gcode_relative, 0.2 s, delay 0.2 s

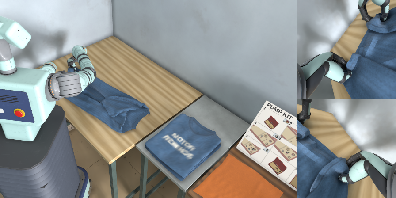R 616 -23 17, -2 -4 -100, 54 84 -5, 22, tips 13 23 104, 18 57 105, 3 57 105. L 455 70 12, -2 -2 -100, -74 -67 3, 4, tips 14 -36 101, 18 -51 104, 4 -53 104. Base. Camera -789 -654 1174, 72 5 -69, 12 -99 5

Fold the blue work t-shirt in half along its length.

T1 G91 G1 X-0.5 Y-2.2 Z-1.2 A0.0 B0.0 C0.0 S9.9
T1 M100 (thumb) -0.1 2.6 -0.2
T1 M100 (index) 0.0 -2.0 0.1
T1 M100 (middle) 0.0 -2.7 0.0
T2 G91 G1 X-2.0 Y-1.8 Z-0.1 A0.0 B0.0 C0.0 S0.0
